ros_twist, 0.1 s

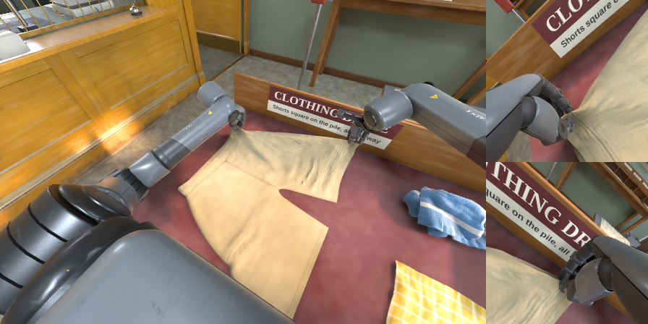R 719 -44 113, 1 0 -100, 100 0 1, 0, tips 18 45 121, 25 59 125, 6 59 124, -13 53 121. L 615 363 64, -1 1 -100, -100 0 1, 1, tips 18 -43 121, 25 -61 124, 6 -60 124, -13 -55 121. Base. Head 31 51. Camera 115 39 584, 54 32 -78, 51 -86 0

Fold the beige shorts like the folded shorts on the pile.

right_twist: {linear: {x: -0.080, y: 0.009, z: 0.143}, angular: {x: 0.00, y: 0.00, z: 0.00}}
right_gripper: {position: 0.000}
right_thumb: {thumb_x: 0.000, thumb_y: 0.000, thumb_z: 0.000}
right_index: {index_x: 0.000, index_y: 0.000, index_z: 0.000}
right_middle: {middle_x: 0.000, middle_y: 0.000, middle_z: 0.000}
right_ring: {ring_x: 0.000, ring_y: 0.000, ring_z: 0.000}
left_twist: {linear: {x: -0.046, y: 0.005, z: 0.081}, angular: {x: 0.00, y: 0.00, z: 0.00}}
left_gripper: {position: 0.000}
left_thumb: {thumb_x: 0.000, thumb_y: 0.000, thumb_z: 0.000}
left_index: {index_x: 0.000, index_y: 0.000, index_z: 0.000}
left_middle: {middle_x: 0.000, middle_y: 0.000, middle_z: 0.000}
left_ring: {ring_x: 0.000, ring_y: 0.000, ring_z: 0.000}
cmd_vel: {linear: {x: 0.000, y: 0.000}, angular: {z: 0.00}}
head: {pan: 0.00, tilt: 0.00}
